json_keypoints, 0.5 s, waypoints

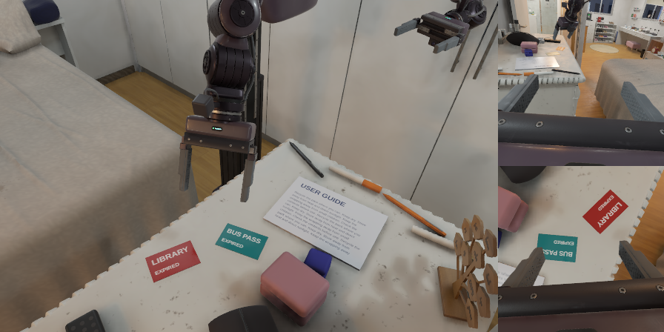R 424 -609 1144, 26 -46 -85, -87 -50 1, 99. L 471 56 1221, -24 -97 -7, -97 24 2, 110. Camera 767 -887 1593, -51 54 -67, 73 68 0
{"right": {"points": [393.2, -553.3, 1246.0, 475.7, -579.0, 1143.7, 372.4, -638.0, 1144.5]}, "left": {"points": [499.2, 172.1, 1229.1, 407.6, 71.1, 1221.8, 533.9, 40.4, 1219.6]}}

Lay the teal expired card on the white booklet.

{"right": {"points": [461.1, -545.7, 1208.9, 536.5, -579.6, 1103.5, 424.4, -619.8, 1103.5]}, "left": {"points": [498.7, 171.6, 1229.0, 407.1, 70.8, 1221.6, 533.4, 40.0, 1219.5]}}
